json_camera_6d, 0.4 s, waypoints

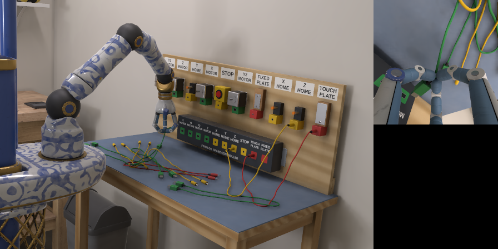R -92 34 2040, -1 96 28, -90 -13 42, 2, tips 0 -9 133, 9 5 133, -6 5 132. Base. Camera 582, 7 -97 -23
{"arm": {"position": [-0.092, 0.034, 2.040], "rotation": [-0.435, 0.246, -0.866, -0.900, -0.130, 0.415], "gripper": 0.002, "thumb": [0.000, -0.009, 0.133], "index": [0.009, 0.005, 0.133], "middle": [-0.006, 0.005, 0.132]}, "base": [0.000, 0.000, 0.000]}

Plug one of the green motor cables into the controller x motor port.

{"arm": {"position": [-0.065, 0.050, 2.068], "rotation": [-0.466, 0.259, -0.846, -0.885, -0.127, 0.448], "gripper": 0.000, "thumb": [0.000, -0.006, 0.130], "index": [0.004, 0.002, 0.129], "middle": [-0.003, 0.002, 0.129]}, "base": [0.000, 0.000, 0.000]}
